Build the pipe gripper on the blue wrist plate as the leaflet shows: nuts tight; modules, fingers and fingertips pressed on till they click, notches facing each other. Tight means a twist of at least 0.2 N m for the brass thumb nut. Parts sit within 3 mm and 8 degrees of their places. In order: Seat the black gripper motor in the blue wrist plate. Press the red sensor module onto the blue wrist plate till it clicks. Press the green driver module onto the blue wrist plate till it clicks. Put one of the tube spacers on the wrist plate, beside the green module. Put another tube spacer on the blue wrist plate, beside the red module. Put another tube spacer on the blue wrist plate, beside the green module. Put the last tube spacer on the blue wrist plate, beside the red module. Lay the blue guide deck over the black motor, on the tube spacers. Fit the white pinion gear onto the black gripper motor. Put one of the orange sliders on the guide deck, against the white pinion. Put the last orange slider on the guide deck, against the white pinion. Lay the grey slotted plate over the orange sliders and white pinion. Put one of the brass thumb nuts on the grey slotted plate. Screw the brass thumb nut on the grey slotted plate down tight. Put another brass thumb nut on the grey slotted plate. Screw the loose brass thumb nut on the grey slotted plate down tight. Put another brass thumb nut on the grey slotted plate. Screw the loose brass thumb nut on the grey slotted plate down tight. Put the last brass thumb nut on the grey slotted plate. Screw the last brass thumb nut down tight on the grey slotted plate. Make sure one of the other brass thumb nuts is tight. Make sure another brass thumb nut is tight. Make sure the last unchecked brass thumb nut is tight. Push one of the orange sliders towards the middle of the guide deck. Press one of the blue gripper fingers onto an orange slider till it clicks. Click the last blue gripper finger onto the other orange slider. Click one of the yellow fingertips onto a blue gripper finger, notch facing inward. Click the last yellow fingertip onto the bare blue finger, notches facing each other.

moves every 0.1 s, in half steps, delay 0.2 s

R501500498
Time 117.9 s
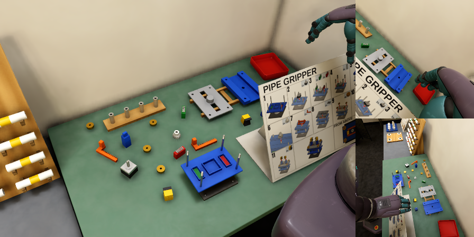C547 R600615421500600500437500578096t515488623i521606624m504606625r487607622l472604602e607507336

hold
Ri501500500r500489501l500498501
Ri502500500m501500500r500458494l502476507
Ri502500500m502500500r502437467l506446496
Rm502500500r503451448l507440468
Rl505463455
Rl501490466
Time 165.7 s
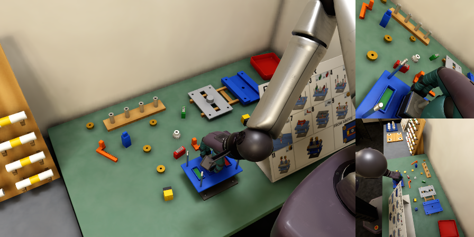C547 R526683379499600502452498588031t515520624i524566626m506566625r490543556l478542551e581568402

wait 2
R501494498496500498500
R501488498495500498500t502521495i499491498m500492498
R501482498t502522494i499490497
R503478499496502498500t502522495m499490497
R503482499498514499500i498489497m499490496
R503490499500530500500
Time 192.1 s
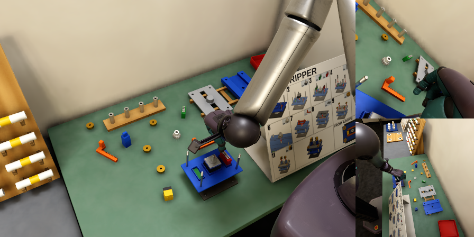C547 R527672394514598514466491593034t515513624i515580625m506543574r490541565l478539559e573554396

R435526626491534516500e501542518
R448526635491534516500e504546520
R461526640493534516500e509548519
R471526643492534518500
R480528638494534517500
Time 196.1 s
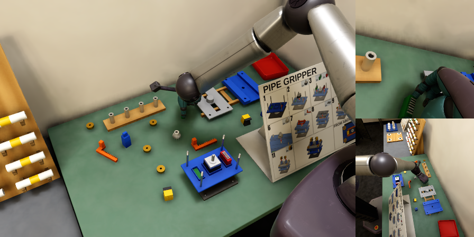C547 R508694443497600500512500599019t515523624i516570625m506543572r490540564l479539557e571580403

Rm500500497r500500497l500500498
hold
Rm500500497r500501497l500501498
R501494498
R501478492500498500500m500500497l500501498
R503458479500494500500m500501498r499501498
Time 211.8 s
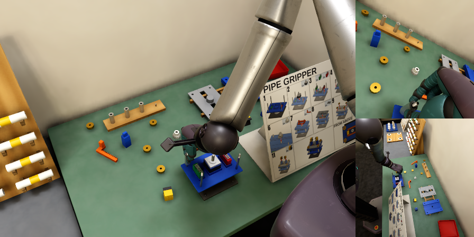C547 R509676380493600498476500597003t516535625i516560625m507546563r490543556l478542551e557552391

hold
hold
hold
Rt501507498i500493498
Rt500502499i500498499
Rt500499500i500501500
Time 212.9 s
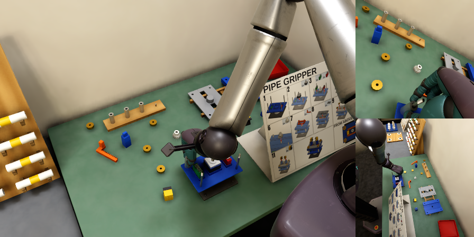C547 R509679380493600498476500597008t516531625i516563625m507545563r490543556l478542551e556556392

R501496498m500500506r500500504l500499502
R501484498i500499500m500500502r500500503l501498504
R501468498m499500502r500500502l501499504
R503454499m499500502r500500502l501499503
R501444503t500497500i500503500m500500502r500500502l500500502
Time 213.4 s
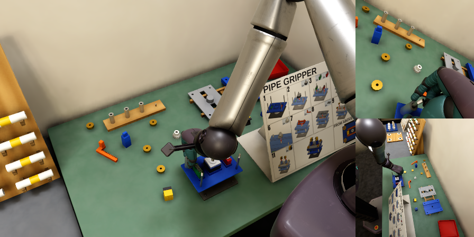C547 R509679379493600498476500597012t515527625i515566625m507543571r490541562l478540556e556555392

R494430513500498500500m500500502l500500501e536432472
R484420530500496500500m500501502r500499501e546424466
R466434561499494502500r500499501e545440474
R449458589499492502500e532468488
R439490611499492502500e516502507
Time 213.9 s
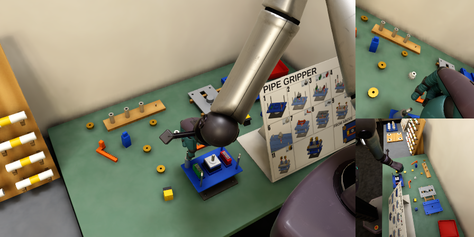C547 R508668381493600498475500597016t515525625i515569625m506543574r490541565l479539560e561544387

R433512621499490502500e502528521
R431524625501490503500e490544526
R431530625501490503500e483552528
R432532623501490503500e477558527
R431534625501492503500e471562526
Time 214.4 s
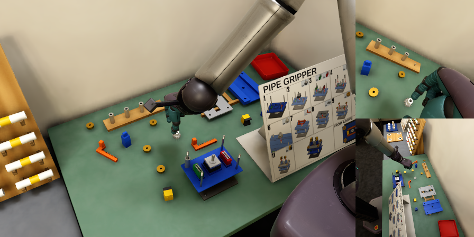C547 R496665401492600497470500595017t515525625i515569626m506544574r490540566l479539560e564543388

R431534625501492503500e465566524
R431534625501492503500e462572522
R432532623501490503500e461578520
R434534617501490503500e466590522
R444536596e470586517
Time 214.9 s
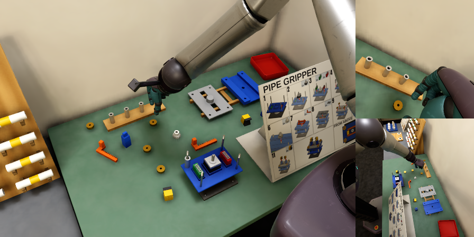C547 R482672426491600496464500593017t515525625i515569626m506544574r490540566l479539560e558555393

R460540570501494503500e476580515
R478530539
hold
hold
R502502501
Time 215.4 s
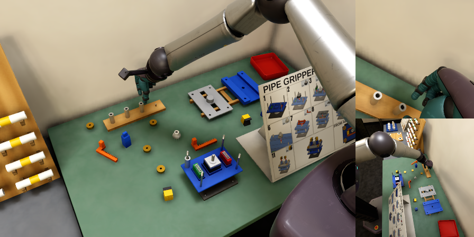C547 R472679444491599495459500591017t515525625i515569626m506544574r490540566l479539560e553570396

hold
hold
R499512497
R497526497t500502500i500499500
R495538496498500499500t500507499i500495499m500500499r500500499l500500499
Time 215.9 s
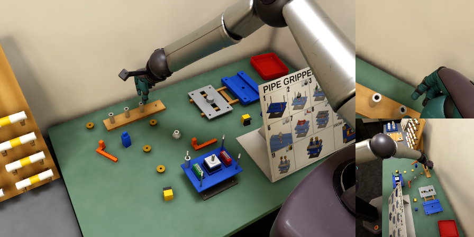C547 R471680445490599496459500591017t515525625i515569626m506544574r490540566l479539560e553571396

R497542497t500502500i500499500m500499500r500501500l501500500
R499536497i500499500m500500501
R499528497t500498500m500500501r500500501
hold
hold
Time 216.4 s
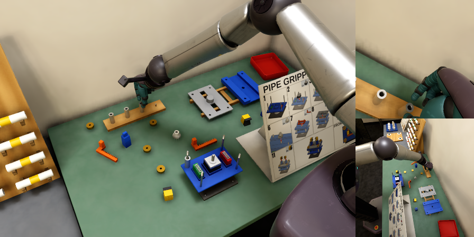C547 R470686445491599495459501591012t515528625i515567625m506543574r490541566l479539559e551576396

hold
Rt500505500i500496500
hold
Rt500505500i500495500
Rt500504500i500495500
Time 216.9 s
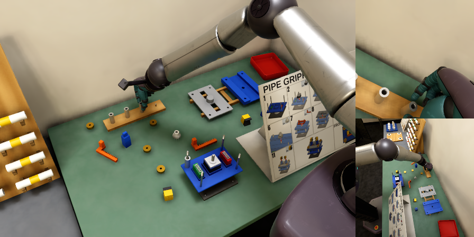C547 R470688444491599495459501591012t515528624i516566625m506543575r490540566l479539560e550578396

Rt500504500i500495500
Rt500504500i500495500
Rt500502499i500497499m500500499
Rt500507497i501493497m500500497r500500498l500500498
Rt501509497i502492497r500500497l500500497
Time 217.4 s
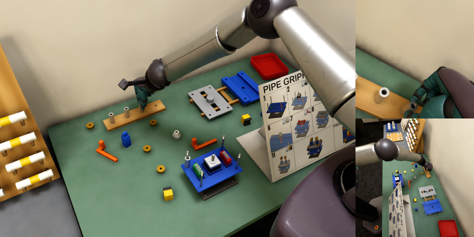C547 R470688444491599495459501591004t515533625i515560626m506543575r490540566l479539560e550578396

Rm500500497r500500497
Ri501492498m500500497r500500497l501500497
Rm500500497r500500497
Rm500500497r500500497l501501498
Rm500500497r500500497l500500498
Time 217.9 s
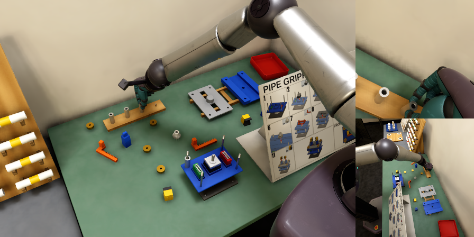C547 R470689444491599495459501591002t515534624i516560625m506544571r490540563l479539556e550578396

hold
Rm500500497r500501497l500500498
R503488499
R503474497500502500500m500500497l500501499
R513456490500506500500
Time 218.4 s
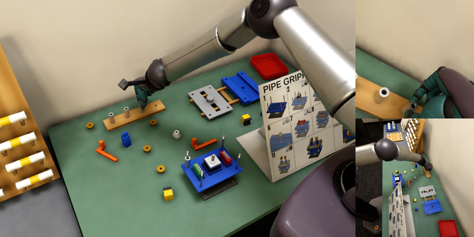C547 R470688444491599495459501591003t515534624i516559625m506544566r491540558l479539553e550578396

R527442479500514500500m500501498r499501499l500501499
R551436459500524500500
R574434441500534500500
R592436427500540500500r500502499l500501499
R601436422501544498500
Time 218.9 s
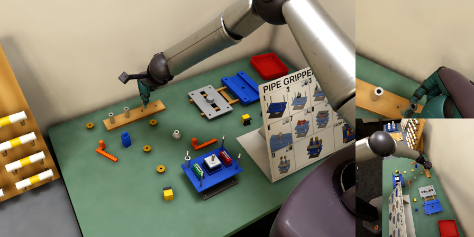C547 R475680441490599496466501594003t515534624i516559625m507545563r490542557l479541551e552569395

R606440420501546498500e536410472
R607442417501546498500e537418471
R610448416500546500500
R611452414500546500500
R611458414498546499500
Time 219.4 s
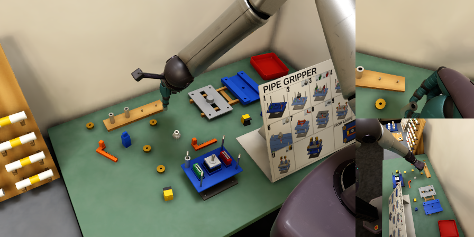C547 R494668426489599500496500600003t515534624i516559625m507545563r490543556l478542551e559550390

R612464412499546497500
R614472413499546497500
R614476411499546497500
R614480411500546500500e523462473
R611484414500544500500
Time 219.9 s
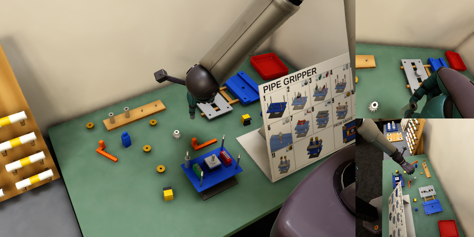C547 R515660409490599503526500596003t515534624i516559625m507545563r490543556l478542551e564537383

R594494428498538499500
R570504446498528499500
R543508467499518497500
hold
hold
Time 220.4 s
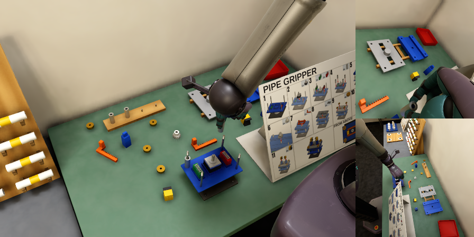C547 R533658395490599506550500587003t515534624i516559625m507545563r490543556l478542551e568531378

hold
hold
hold
R501504498503500499500
R498510499505500498500
R498516499
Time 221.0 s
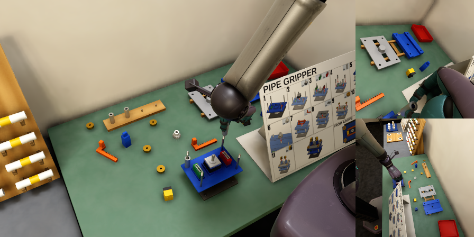C547 R535659394492599506552499585003t515534624i516559625m507545563r490543556l478542551e567531379

R500522500
R501534498
R503548499
R503560499
R501566498
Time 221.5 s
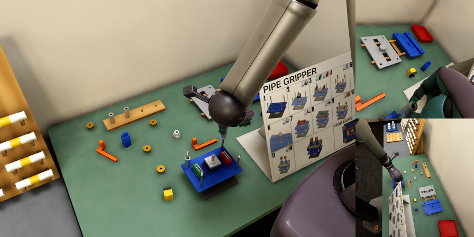C547 R535663394493599508552497585003t515534624i516559625m507545563r490543556l478542551e564534381

R501568498
R501566498e472568533
R503550499
R503532499
hold
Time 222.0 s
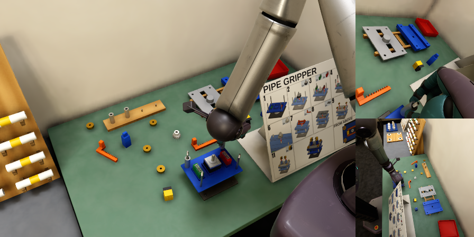C547 R535676394493599508552497585003t515534624i516560626m507545563r490543556l478542551e558546387

hold
R501502498
hold
hold
hold
Rt501504499i501496499
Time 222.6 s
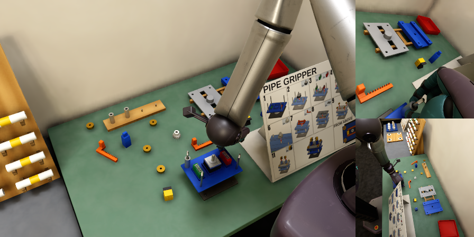C547 R535679394493599508552497585004t515534624i516560626m507545563r490543556l478542551e556550389

Rt500499500i500499500
Rt500498500i500502500
Rt500496500i499504500
Rt500495500i499506499m500500502r500499502l500499501
R503498499m500500504r500496504l501498505
Ri500502500m500499504r500499505l500499504
Rm500499507r500499503l501498504
R503490499m500500504r500500502l500499504
R503476499m500501504r500500502l501499504
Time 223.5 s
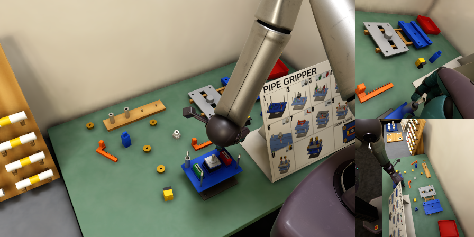C547 R535679394493599508552497585012t515528624i515567625m507544566r490540560l478540554e556551389

R501462498m500500502r500500502l500501503
R500454500m499500502r500500502l500500502
R488448508500496500500m499500502r500500502
R469446519500488500500r500500502
R443456534500480500500t500497500i500503500r500500502
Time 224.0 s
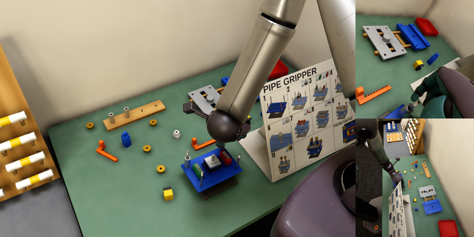C547 R535675394493599508552497585012t515528624i515566626m506544572r490541563l478539559e558546387

R416476550500474500500m500500501e499492493
R394496560499470502500i500502500e487516505
R385510567499468502500e478532514
R381514570499466502500e472538514
R380514571499466502500e469542515
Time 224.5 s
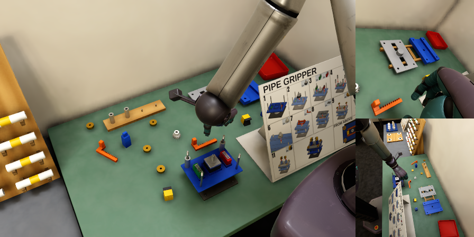C547 R523668401492599507541497591016t515525624i515569626m506544574r490541566l478539560e559541384

R380514571499466502500e469546515
R380514571500466500500e467550516
R380516571500466500500
R380516571499466502500
R380516571499466502500
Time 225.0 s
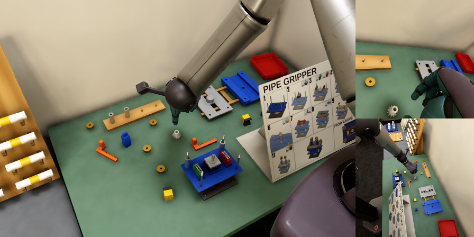C547 R499671415490599503519499598016t515525624i515569626m506544574r490541566l478539560e553549387

R380516571499466502500
R381516570499466502500
R381516570499466502500
R395520563499470502500
R420526547501476503500
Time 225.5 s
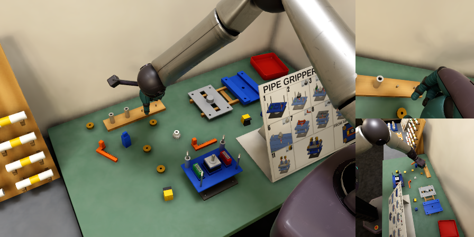C547 R477674427490600500499500600016t515525624i515569626m506544574r490541566l478539560e546561390

R451528531501484503500
R476520515
hold
hold
hold
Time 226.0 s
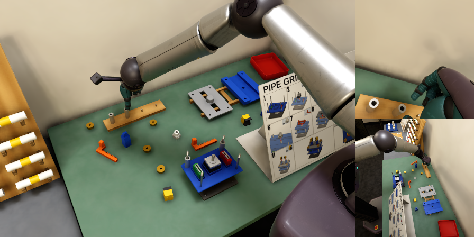C547 R459679438490599498481500598016t515525624i515569626m506544574r490541566l478539560e541575391

hold
hold
R503512499
R501524498t500501500i499499500
R499536497t500505499i500494499m500499499r500500499l501501499
R499540497t501500500i500499500m500499500r500499500l501500500
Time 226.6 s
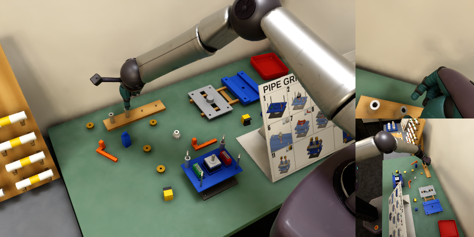C547 R459680438490599498480500598016t515525624i515569626m506544574r490541566l478539560e540575391

R499536497t501504500i501496499r500500499l500500499
R501528498t500499501i500501500m500500501r500500501l500500501
R501516498
hold
hold
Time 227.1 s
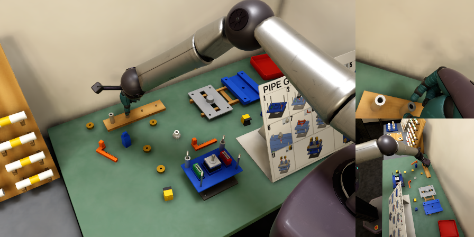C547 R458688438490599498481500598011t515528624i516565625m506543574r490540566l479539560e538581390

Rt500506500i500496500l500500499
hold
Rt500506500i500496500
Rt500505500i500496500
Rt500505500i500496500
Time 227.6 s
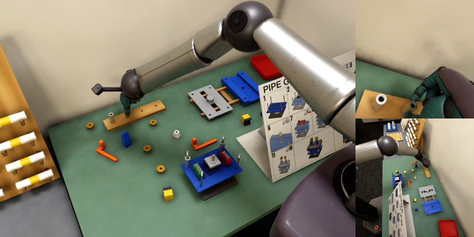C547 R458689438490599498480500598006t515532625i516563625m506543574r490540566l479539559e538582390

Rt500502499i500499499
Rt500506498i500495498m500500499r500500499
Rt500509497i501492497m500500497r500500497l501500497
hold
Rm500500497r500500497
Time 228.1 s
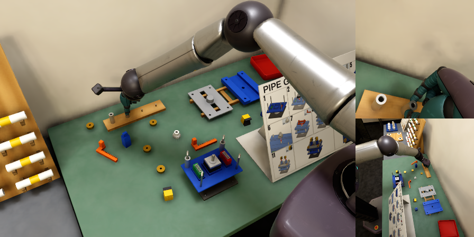C547 R458689438490599498480500598003t515535624i515561625m506543574r490540566l479539559e538582390

Rm500500497r500500497l501500498
Rm500500497r500500497l501500498
Rm500500497r500500497l500500498
Rm500500497r500500497l500500498
hold
